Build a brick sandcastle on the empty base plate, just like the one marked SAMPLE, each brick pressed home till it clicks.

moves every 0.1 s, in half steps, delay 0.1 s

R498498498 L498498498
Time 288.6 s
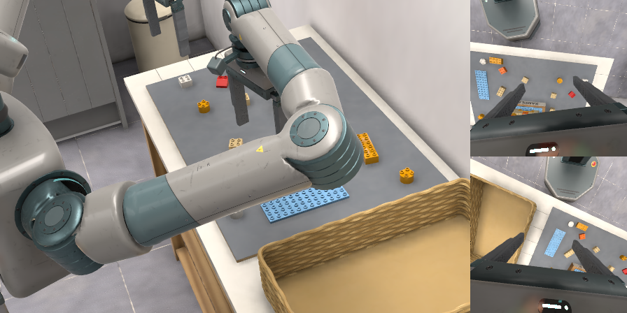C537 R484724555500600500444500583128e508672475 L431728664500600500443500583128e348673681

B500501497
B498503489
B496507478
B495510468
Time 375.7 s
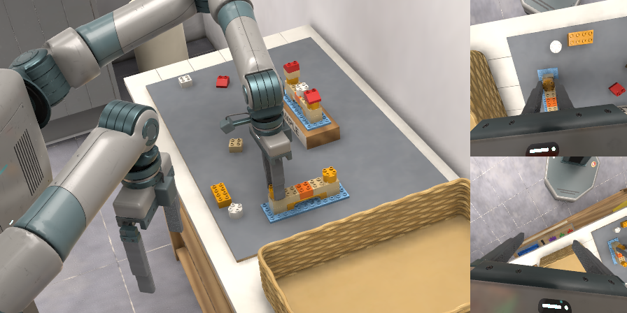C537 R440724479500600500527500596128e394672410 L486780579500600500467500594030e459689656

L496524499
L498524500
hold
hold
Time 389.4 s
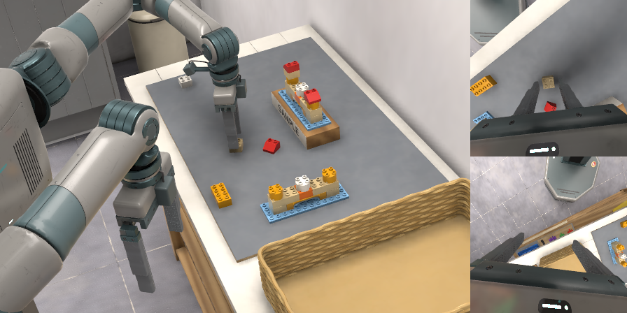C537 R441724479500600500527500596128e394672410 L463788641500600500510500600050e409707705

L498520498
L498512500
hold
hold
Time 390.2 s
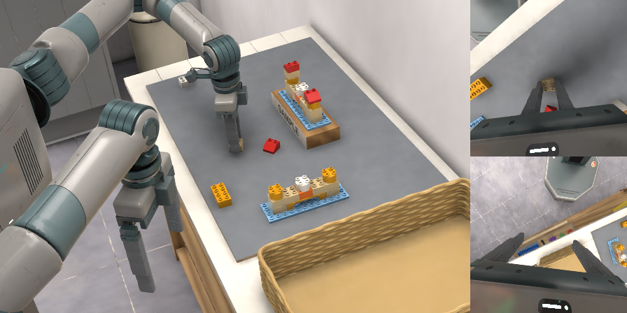C537 R440724479500600500527500596128e394672410 L463792641500600500510500600030e409707705

hold
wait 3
L499480496
L502462486500498500500
L515446458500492498500e540472478
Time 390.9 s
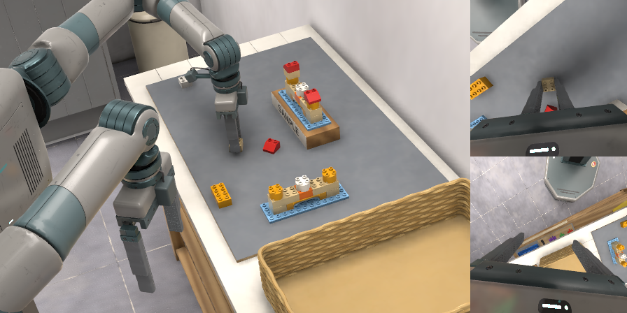C537 R441724479500600500527500596128e394672410 L463790640500600500510500600030e409707705

L526440425500486500500e575458461
L537440397500480500500e605442440
L544444379500476500500e620436422
L547448372500474500500
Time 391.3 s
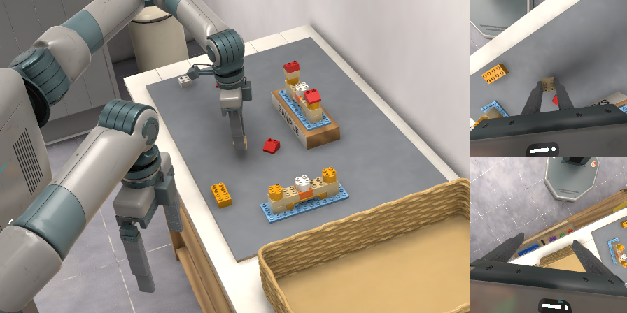C537 R441724479500600500527500596128e394672410 L468782627500600500501500600030e423700697

L548450368500472500500
L548454366500472500500
L548456366498474500500
L548462368498474500500e595452390
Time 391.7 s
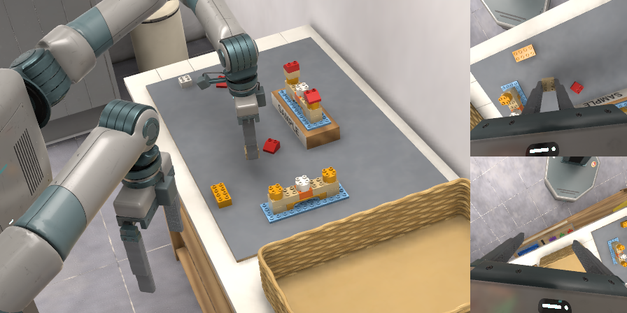C537 R441724479500600500527500596128e394672410 L476774607499600501486499599030e441691682

L545466374498476498500e585456388
L541476385498478498500
L535484396500480498500
L528498415498484500500
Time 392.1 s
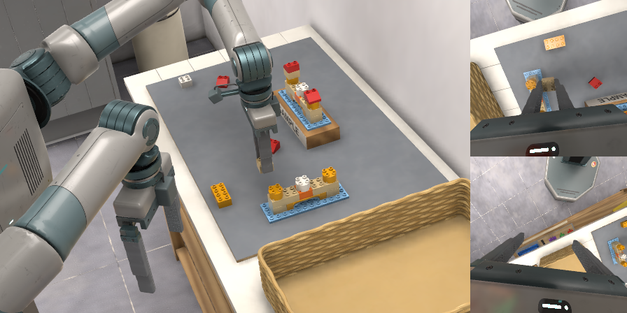C537 R440724479500600500527500596128e394672410 L483770588500600501473499596030e453684665

L523510433498488500500
L515520458
L508524477
hold
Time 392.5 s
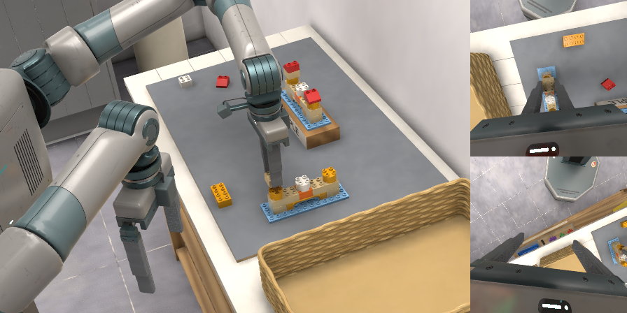C537 R440724479500600500527500596128e394672410 L486773580499600500468500595030e458685657

hold
L498502500
hold
hold
hold
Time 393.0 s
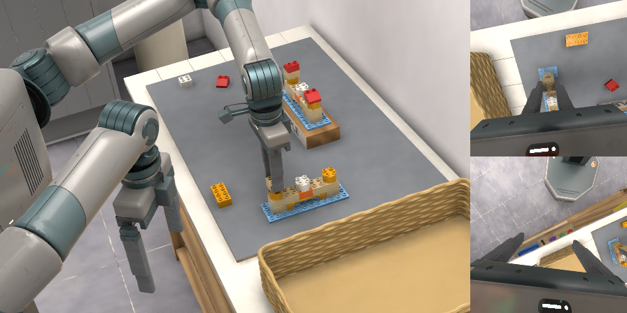C537 R440724479500600500527500596128e394672410 L486774579500600500468500595030e458686657

hold
L498500502
L498502502
L498504500
L498504500
L498506500
L498508500
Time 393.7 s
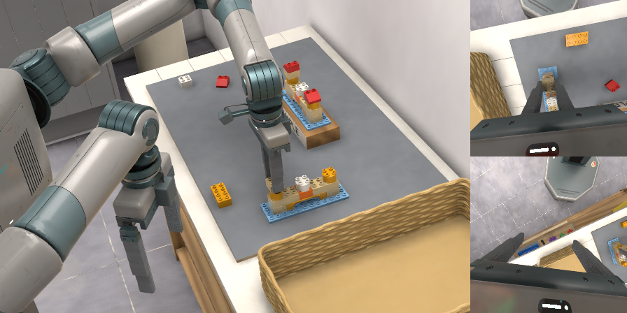C537 R440724479500600500527500596128e394672410 L486775579500600500468500595030e458686657

L498512500
L498518500
L498524500
L498522500
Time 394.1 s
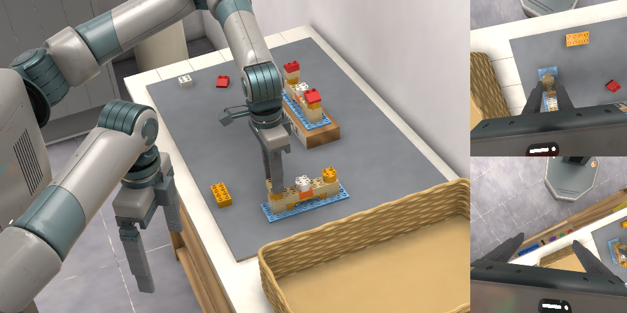C537 R440724479500600500527500596128e394672410 L486776579500600500468500595030e459687657

L498520502
hold
hold
L498512502e503498492
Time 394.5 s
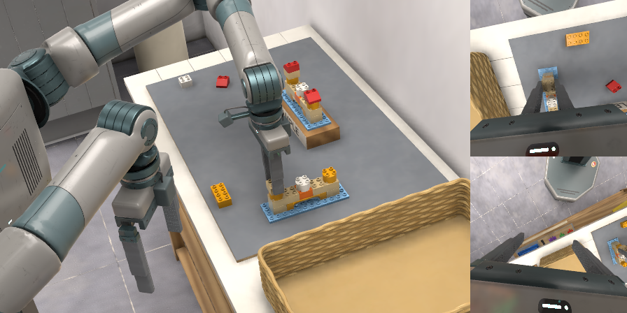C537 R440724479500600500527500596128e394672410 L486776579500600500468500595030e459687657

L498504502e501492494
L498498502e501494494
L498494500
L498492500
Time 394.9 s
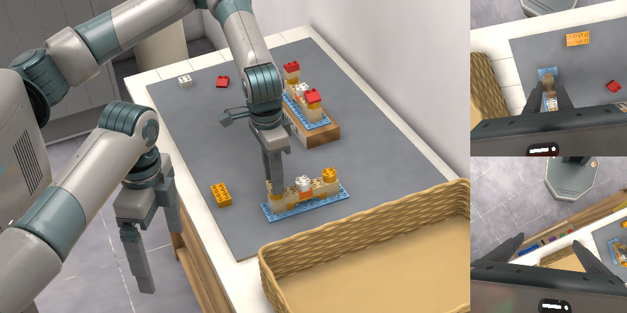C537 R441725479500600500527500596128e394672410 L486776579500600500468500595030e458686657

hold
hold
hold
hold
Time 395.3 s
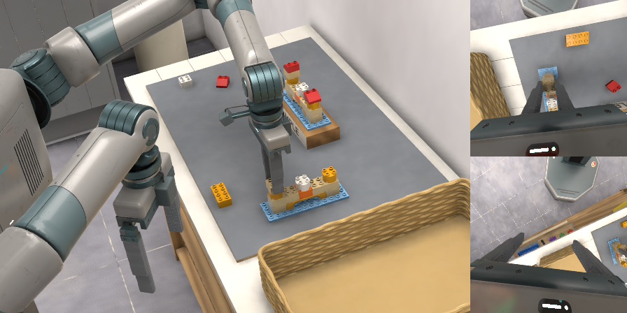C537 R440724479500600500527500596128e394672410 L486776579499600500468500595030e458686657

hold
L498500500
L498504500502500500520
hold
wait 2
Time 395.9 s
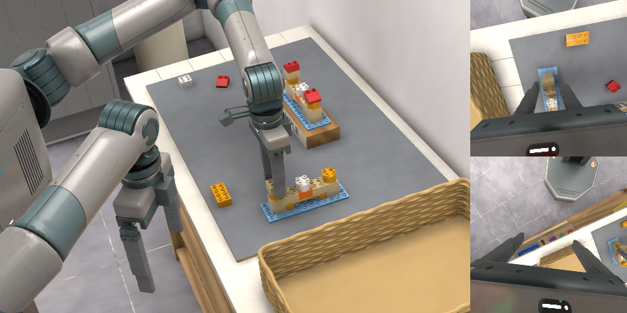C537 R440724479500600500527500596128e394672410 L486776579499600500468499595050e459686656

hold
hold
L498474502
L497452506500504498500
L492430527498518498500
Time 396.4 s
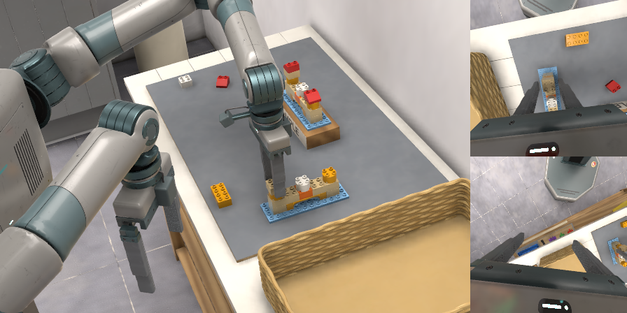C537 R441724479500600500527500596128e394672410 L486775579499600501468499595050e458685656

L485428554500532500500
L478442584500544500500
L473460603500550500500
L471482615500552500500e432516594
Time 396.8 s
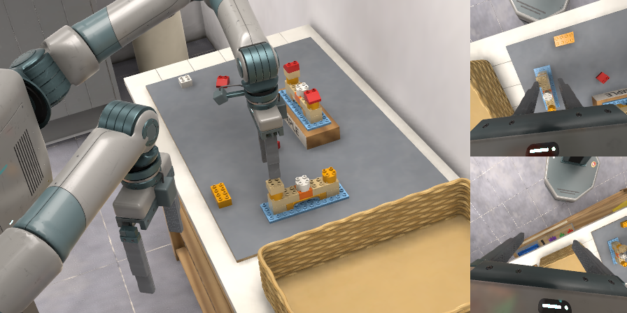C537 R440724479500600500527500596128e394672410 L484765588500600500485500599050e451683667

L469494619500552500500
L468506621502552500500
L469510619502554500500
L468516621502554500500
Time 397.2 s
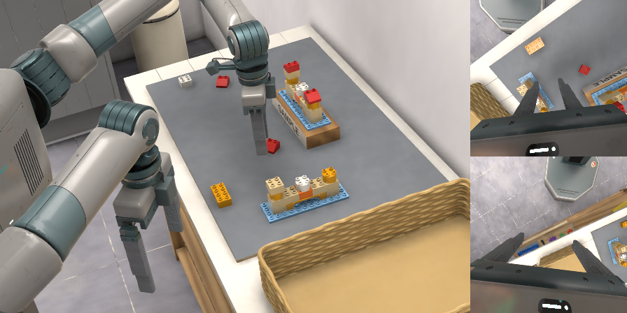C537 R440724479500600500527500596128e394672410 L480764606500600500513500599050e439688683

L469516619502554500500
L468518621502554500500
L469518619502552500500
L469518619502552500500
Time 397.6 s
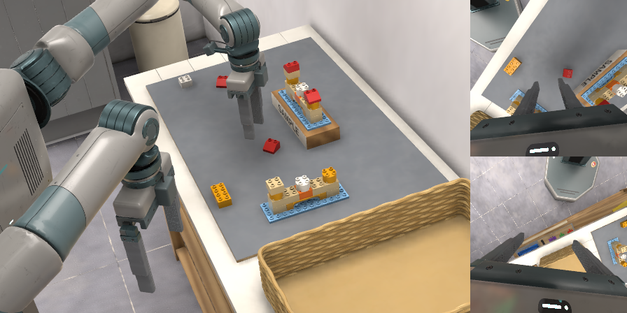C537 R440724479500600500527500596128e394672410 L475767625500600500541500591050e424696696

L467518618502554500500
L469516619502554500500
L467518618502554500500
L469518619502554500500
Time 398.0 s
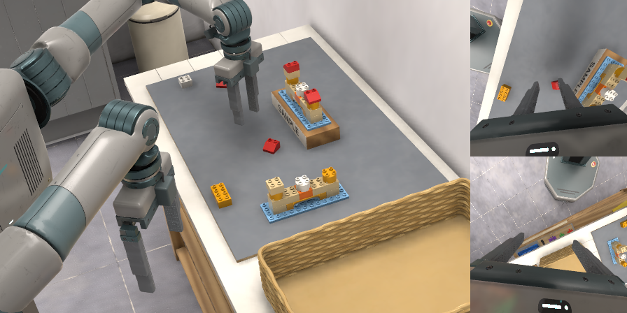C537 R440724479500600500527500596128e394672410 L471770644500600500565500576050e409705705

L468518621502554500500
L468516621500554500500
L468516621502554500500e416550521
L467518618502552500500
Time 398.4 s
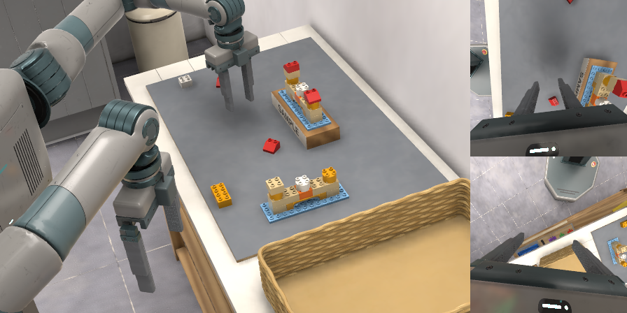C537 R440724479500600500527500596128e394672410 L466773662500600500584500554050e394712710

L469518617502554500500
L469520617502554500500
L469518619502554500500
L467518618502554500500e441532505
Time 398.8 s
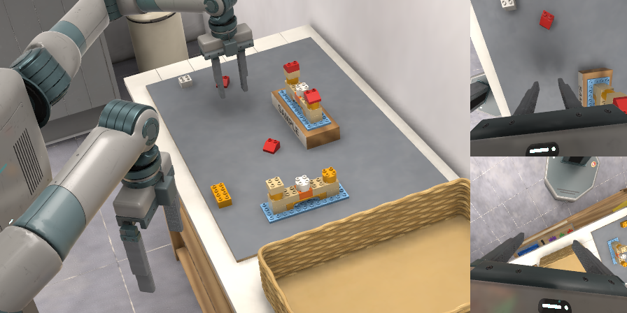C537 R440724479500600500527500596128e394672410 L462776681500600500596500527050e382719712

L466518620502554500500e443530503
L469520619502554500500e449524502
L469522617502552500500e455518501
L470524609502550500500e464514500
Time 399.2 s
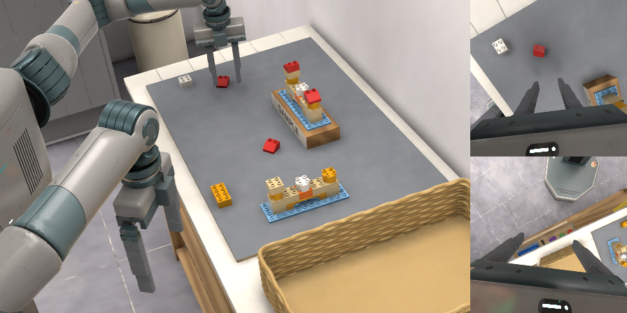C537 R440724479500600500527500596128e394672410 L457779700500600500600500499050e373723712

L474524597500544500500
L480524574500530498500
L486524548502516498500
L492516525
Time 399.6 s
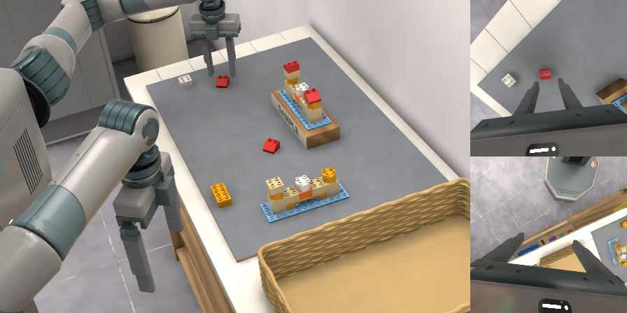C537 R440724479500600500527500596128e394672410 L454784714500600499597500477050e369724712

hold
hold
L498500500500500500500
L498498500
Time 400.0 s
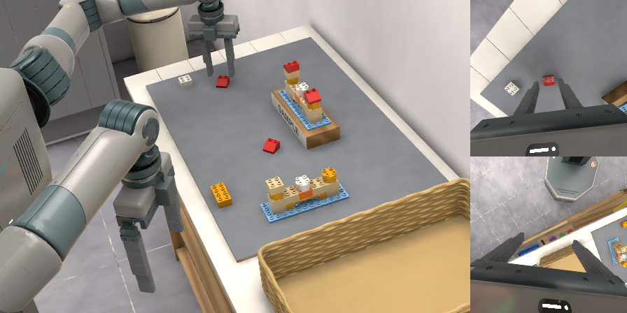C537 R441724479500600500527500596128e394672410 L453786717500600500597500476050e369725712

hold
L498498500
L498506498500502500500
L498516498
L498524498
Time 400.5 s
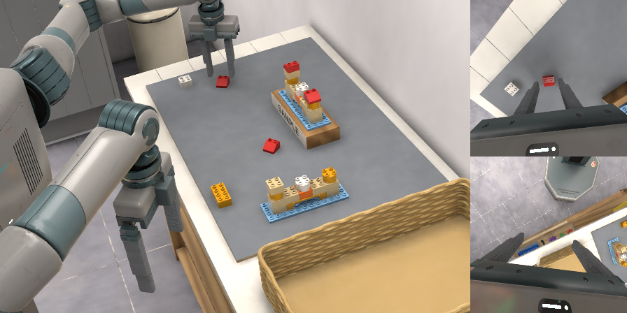C537 R440724479500600500527500596128e394672410 L453787717500600500597500475050e369724712

L496530497
L496526499
L498520500e502510498
L498512500e502510498
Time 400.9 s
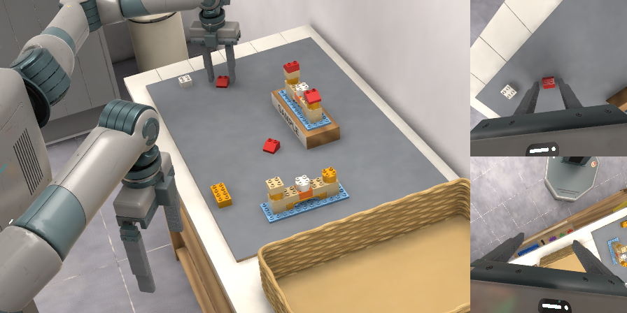C537 R441724479500600500527500596128e394672410 L453791717499600500597501475050e368725712

Le504508499
hold
L498498498500500498460
L498496498500500498460
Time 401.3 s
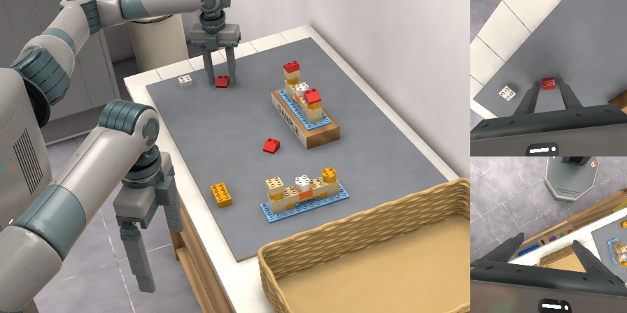C537 R441724479500600500527500596128e394672410 L453792717500600500597500475042e368726712

L498496498500500500460
L498496500500500500490
L498498500500500500490
L498498500500500500490
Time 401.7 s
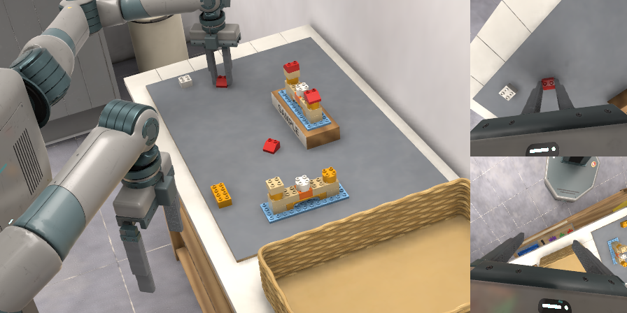C537 R440724479500600500527500596128e394672410 L453792717500600500597500475030e368726712

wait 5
L499480494
L505464485500494500500
L519452455500480500500
L537452423500462500500
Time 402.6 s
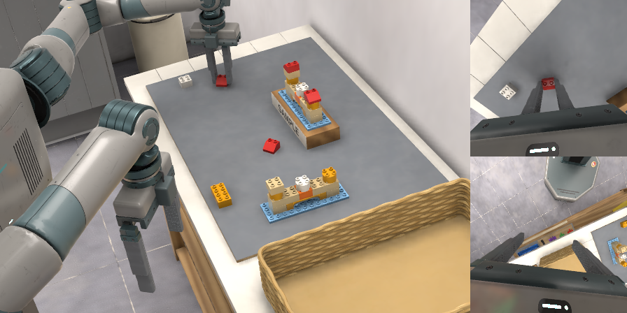C537 R440724479500600500527500596128e394672410 L454789715500600500597500476030e369725712

L552458393500448500500
L559464376500440500500e573472498
L562468368500436500500
L562472364498434500500
